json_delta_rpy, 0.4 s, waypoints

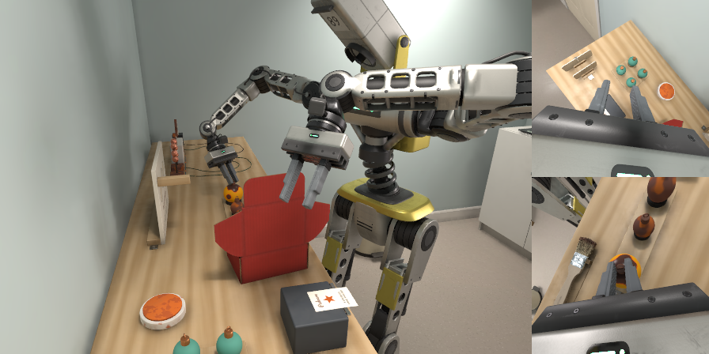R 268 -429 100, -9 60 -80, 99 16 0, 16. L 531 203 331, 62 17 -77, 26 -97 0, 36. Base. Camera 909 612 585, -56 -74 -36, -79 61 -1

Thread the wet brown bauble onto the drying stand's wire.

{"right": {"position": {"x": 6.0, "y": -16.0, "z": 33.7}, "rotation": {"roll": 0.0, "pitch": 0.0, "yaw": -3.7}, "grip": 0.00}}
